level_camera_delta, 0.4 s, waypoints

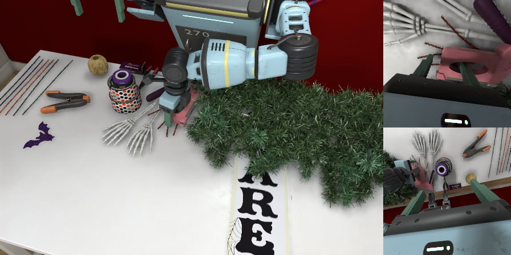R -241 432 741, 0 100 0, -96 0 27, 110. L -58 738 656, -8 100 3, 45 1 89, 66. Camera 762, 0 77 63, 100 0 0

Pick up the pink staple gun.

R500500500 L500502500500500500500
